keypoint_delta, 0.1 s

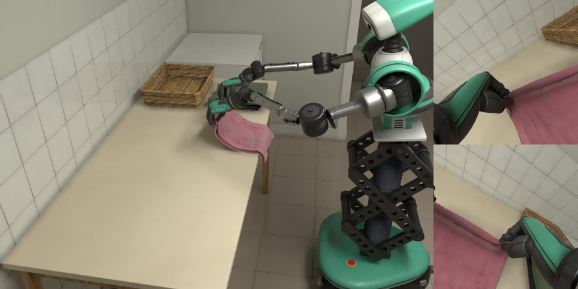R -3 913 1906, -30 95 -9, -93 -27 25, 0, tips 13 42 124, 22 52 126, 2 52 127, -13 47 121, -28 49 109. L -47 912 1713, -24 95 19, 95 28 -16, 0, tips 20 -38 125, 22 -55 127, 2 -49 126, -13 -47 122, -28 -49 109. Base. Camera 1046, -2 52 86, 100 4 0

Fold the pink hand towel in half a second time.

R488503502503501501503501501t508540477i496473486m503485492r500500500l500500500 L489503503500501499500501499t502456475i496530485m504513493l500500500 B500500500
